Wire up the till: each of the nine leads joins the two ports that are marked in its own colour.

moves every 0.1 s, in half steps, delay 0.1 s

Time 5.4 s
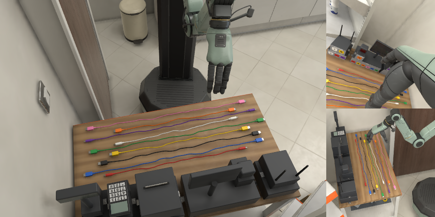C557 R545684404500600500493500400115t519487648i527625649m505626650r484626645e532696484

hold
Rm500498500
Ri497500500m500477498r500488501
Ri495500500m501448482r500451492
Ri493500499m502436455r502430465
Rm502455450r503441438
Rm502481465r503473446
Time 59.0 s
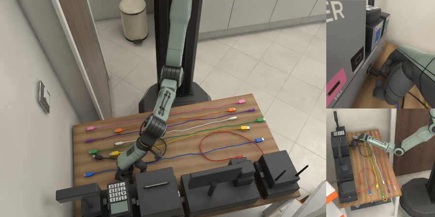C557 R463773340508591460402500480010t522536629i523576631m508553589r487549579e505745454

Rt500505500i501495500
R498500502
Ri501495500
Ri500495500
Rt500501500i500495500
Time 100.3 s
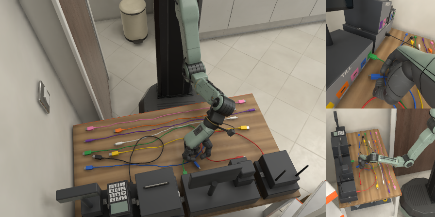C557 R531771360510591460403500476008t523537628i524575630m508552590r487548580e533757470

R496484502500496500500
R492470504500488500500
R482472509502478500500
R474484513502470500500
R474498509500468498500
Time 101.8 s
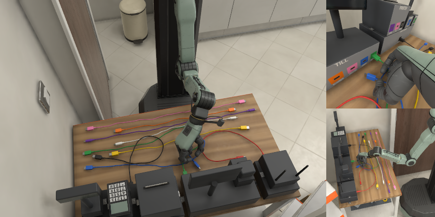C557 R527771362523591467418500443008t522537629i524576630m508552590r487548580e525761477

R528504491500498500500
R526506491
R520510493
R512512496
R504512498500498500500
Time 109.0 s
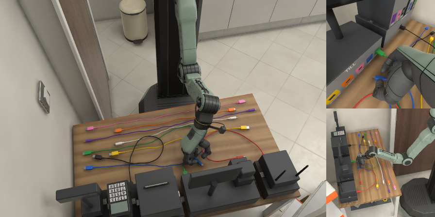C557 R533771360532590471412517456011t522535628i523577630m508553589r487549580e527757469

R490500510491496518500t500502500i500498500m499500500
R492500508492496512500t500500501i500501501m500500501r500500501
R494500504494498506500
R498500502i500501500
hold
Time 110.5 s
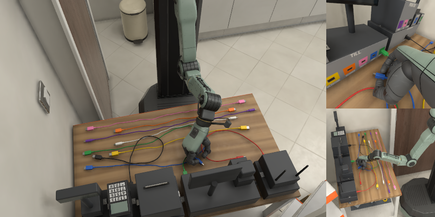C557 R535774362524591467420500440008t522537629i524576630m508553590r487548580e528761478

R512500510
R512502510
R510504512
R508506510
R506504506
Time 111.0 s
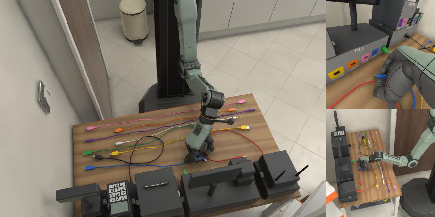C557 R538775365524591467420500441008t522537629i524576630m508553590r487548580e528762480

R504504502
hold
hold
hold
R496494502
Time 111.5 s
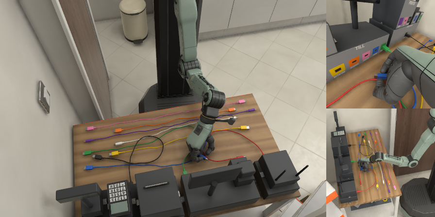C557 R539776365524591467420500441008t522537629i524576630m508553590r487548580e529762481

R490490502
R484492495
R481498487
R483500485
R487500484
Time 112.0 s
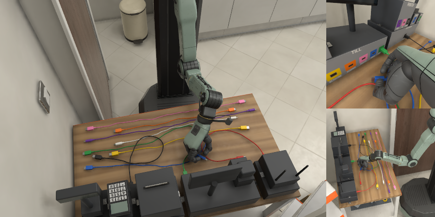C557 R535774364524591468420500441008t522537629i524576630m508553590r487548580e528762480

R487498486
R488500488
R488500488
R488498488
R488492496500496500500
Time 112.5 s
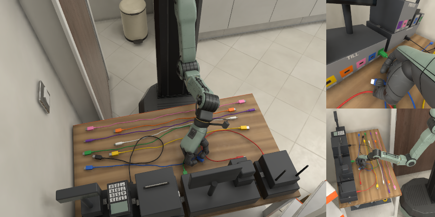C557 R532774360524591468420500441008t522537629i524576630m508553590r487548580e527761477

R488486508500490500500
R485486517500488500500
R483492519500486500500
R483496517500486500500
R487498515500490500500
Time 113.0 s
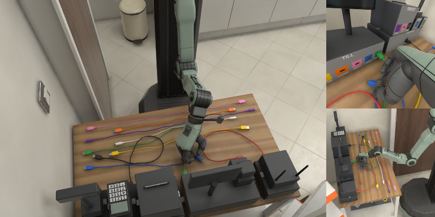C557 R528772363527591470426500433008t522537629i524576630m508553590r487548580e524762478

R492498508
hold
R500500500
hold
R502500500
R512498502
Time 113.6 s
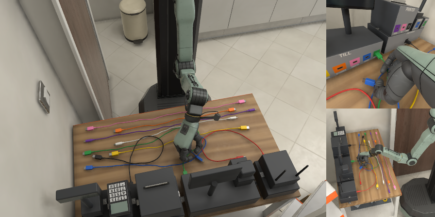C557 R527771365528591471428500430008t522537629i524576630m508553590r487548580e523762480

R524498505
R532498507
R534500507
R530506505
R526512505
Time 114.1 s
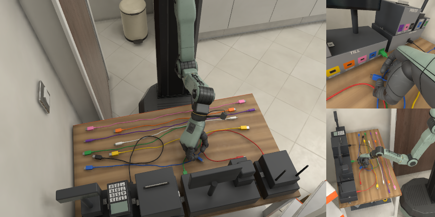C557 R534771366528591471428500431008t522537629i524576630m508553590r487548580e525763481

R516516503
R506516502
R500510500
R498506498
R496502492
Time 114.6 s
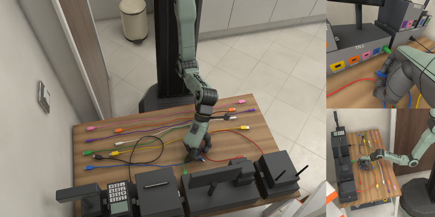C557 R537774367528591471428500430008t522537629i524575630m508553590r487548580e526763482

R492500490
R492500488
R492500490i499502502
R492502490
R492504490
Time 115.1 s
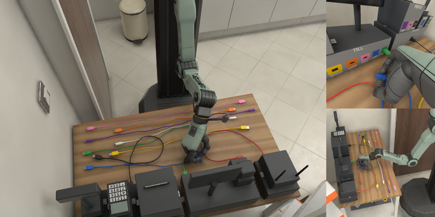C557 R535774364528591471428500430008t522537629i524576631m508553590r487548580e526762481

R494508494
R498508496
R500506498i500499499
hold
hold
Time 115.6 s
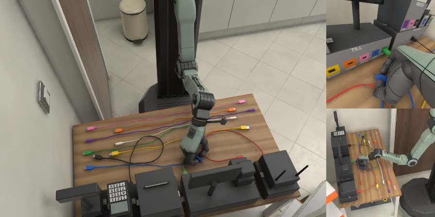C557 R534776363528592471428500430009t522537629i523577631m508553590r487548580e525762480

R500500500
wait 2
R500486500
R500474502t500501500i500498500
R502476512500496500500t500504500i501496500
R505488522500492500500t500502499i500498499m500500499r500500499
R505496516500494500500t500499500i500499500m499500500
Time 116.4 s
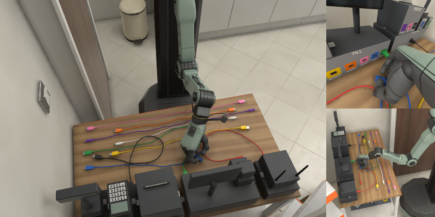C557 R534772364529591471429500430007t523538629i524575631m508553590r487548580e525762480

Rt500501500i500499500
Rt500500499i500498500
Rt499500500i500499500r500500501
Rt500503500i501496500
Rt500504501i501495500
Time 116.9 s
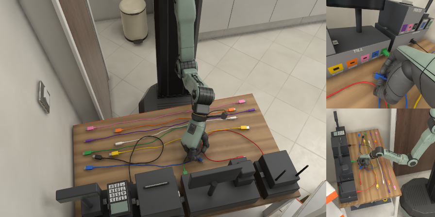C557 R534772366529591472431500428005t522539628i524572631m507553589r487548579e525763481

Rt500504500i500495500
Rt500504500i500495500
Rt500504500i500495500
Ri501495500
Rt500504500
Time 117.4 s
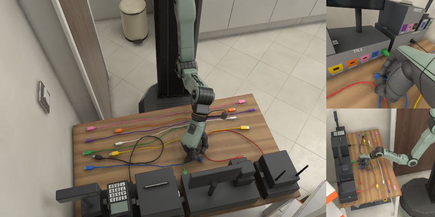C557 R534772366529591472431500428000t522544629i525566631m507552589r487548580e525763481

Rt500504500
Rt500504500
Rt500501498i500497498m501500499r500500499
Rt500501498m501500497r500500497
Rm500500496r500500496
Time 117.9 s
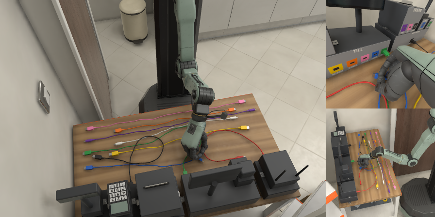C557 R534772366529591472431500428000t522548629i525563631m508552589r487548580e525763481

R498500500m500500496r500500496
R496506502m500500496r500500497
R494512502r500501497
R494512500
R494508498
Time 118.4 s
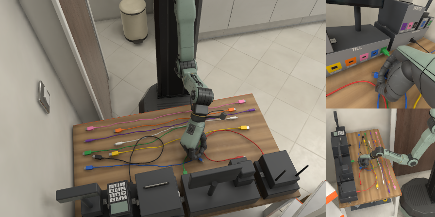C557 R534773366529591472431500428000t522547628i525562631m508553583r487549574e524763482

R494504494
R492502490
R490504488
R490508488
R492510490
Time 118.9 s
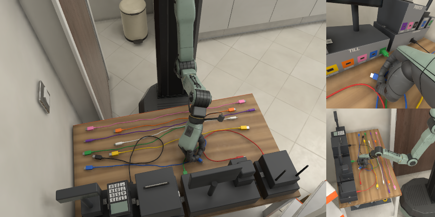C557 R531774364529591472431500428000t522547628i525562630m508553583r487549573e524763481

R494510492
R496506494i500499499
R496506496
R496504496i501498499
R498504498t501505498i501495498m500500498r500501499
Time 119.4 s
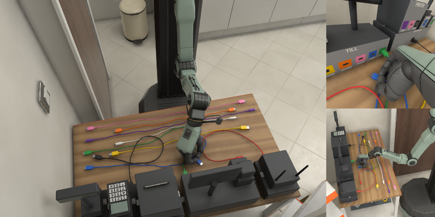C557 R530776362529591472431500428000t522547628i525563630m508553583r487549573e523762480

Rm500500497r500501497
Rt501506498i501495497m500500496
Rm500500496r500501497
Rm500501497r500501497
Rm500501498
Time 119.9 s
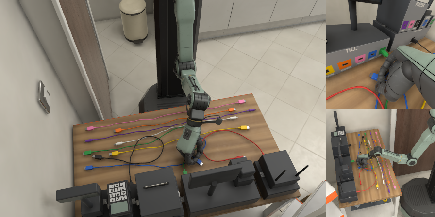C557 R530776362529591472431500428000t523548627i526562630m508553578r487551570e523762480

hold
R500504498t500502499i500499498m500500502r500499502
Rt500496501i499506500m500499508r500498507
Rt499492502i498510501m500498510r500498509
R498502498t499491502i498509501m500500507r500498508
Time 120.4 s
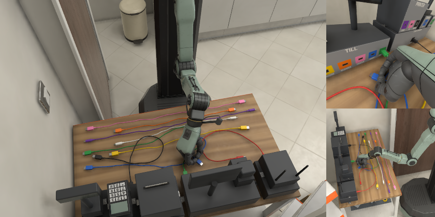C557 R530776362529591472431500428000t523547627i525565629m508553582r487550573e523762480

Rt499491502i498508501m500500506r500499505
R500504500t499493502i499503500m500500503
Rt499494502
Ri500499500
R500506500
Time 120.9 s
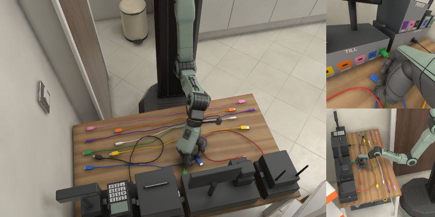C557 R530776362529591472431500428006t523538628i524574631m508552589r487548579e523762480

R500506498
R500508498t498499502
R500510498
R500512498
R500514500t498500502
R500516500
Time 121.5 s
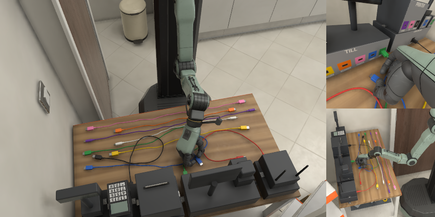C557 R530776362529591472431500428006t522538628i524573631m508552589r487548579e523762480

R500518498t498500503
R500520498
R498522498t499499502i500498500
Rt500502501i501495500
Rt499502501
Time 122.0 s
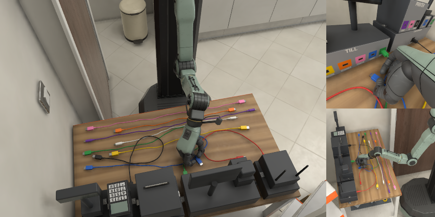C557 R530776362530591472431500428004t523539628i524573631m508552589r487548579e523762480

R500520498t499501502i501495500
Rt498499503i500495500
Rt499499504i500495500
Ri501495500
Rt499499504i500500499
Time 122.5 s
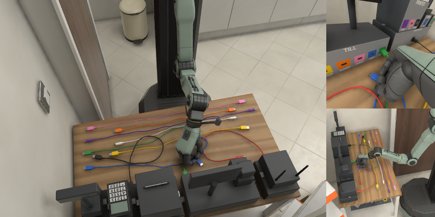C557 R529777362529591472431500428000t523546625i525565631m508552589r487548579e523762480

Rt499500503i500500499
hold
Rt499500503
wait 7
Rt499495503
Rt500499502i501496498m500500499r500500499
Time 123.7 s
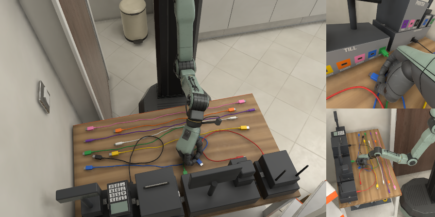C557 R529777362529591471431500428000t523548625i525566631m508552589r487548579e523763480

Rm500500498r500501498
Rm500500497r500501497
Ri500496498m500500497r500501497
Rt498500502m500500497r500500497
Ri501496498m500500497
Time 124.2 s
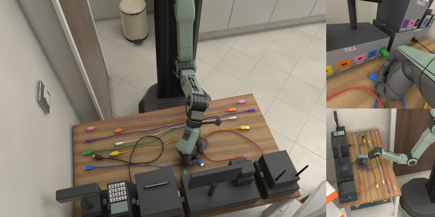C557 R529777361529591472431500428000t525548625i525564630m508552586r487549576e523762480

R502512500t499501501i501495497r500500498
R502498500t499502501m500500498
R504486500500502500500i501494497r500501498
R512486498500514500500t499504500i501494497m500501498
R518492499500526500500t500505499i501493497
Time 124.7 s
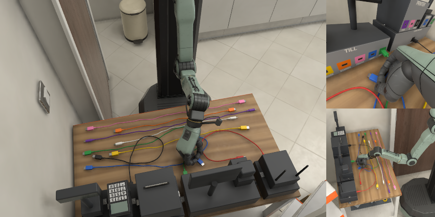C557 R530776361529591472430500428000t523548626i525563630m508552583r487550573e523762480

R514498499500520500500t500506498i501492496m500500498r500500499
R506500500i502491495
Rt501507497m500500498r500500498
Rt501508496i502490494
Rt500509496i501490494
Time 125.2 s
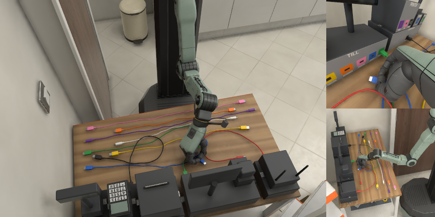C557 R532775361525591468422500438000t523549627i526562630m508553580r487550571e526761478

Rt501510496i501489494m500500499r500501499
R500502500500498500500t501511495i500489493r500501499
R502502500500494500500m500501498r500501499
R502502502500492500500t502512494i503488492r500500499
Rt502513494i503487492r500500499
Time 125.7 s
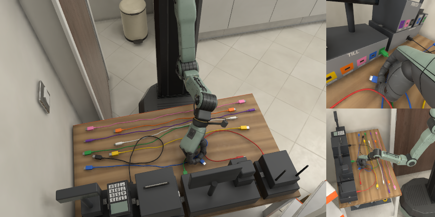C557 R532775361526591469423500436000t522549627i525561630m508553578r487551569e526761478

R500502500500498500500t501510495i502490493m500501497r500501497
R502500500t501505497i502495496
R500500500t500500499i500499499m500501497r500501497
Rt500498500i499500499m500499500r499500500
Ri499500499m500499504r500499503
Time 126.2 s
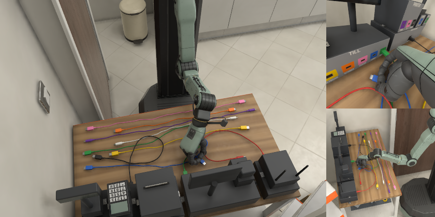C557 R533775361527591470425500434000t523549627i527562631m508555574r487552566e526762479

Rm500498506r500498505
Rm500499505r500498505
Rm500499503
R502500502t500505498i501495497m500500503r500499502
R506500506t501508496i502492495m500500501r500500501
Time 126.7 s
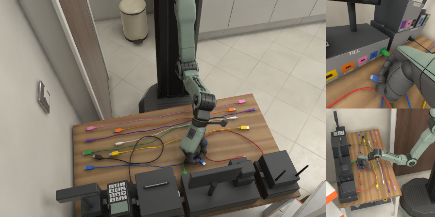C557 R532775361527591470425500434000t522547627i525563630m508553580r486550571e526762479

R506500506t501505498i501496497m500500502r500500502
R506500506t500497501i499504500m499500505r500499505
R506502504t499491502i498510501m499500507r500499506
R504502504t500491502i499510502m500500506r500499506
Rt500494501i499507501
